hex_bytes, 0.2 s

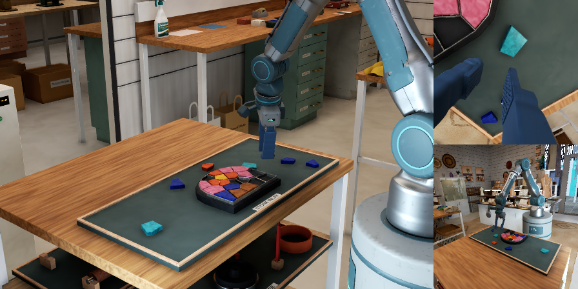R 130 557 1440, -1 98 21, -9 -21 97, 32. Base. Camera 1516, 0 35 93, 100 1 0

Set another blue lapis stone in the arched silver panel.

62E95E8627ED7BB95EA42800800800
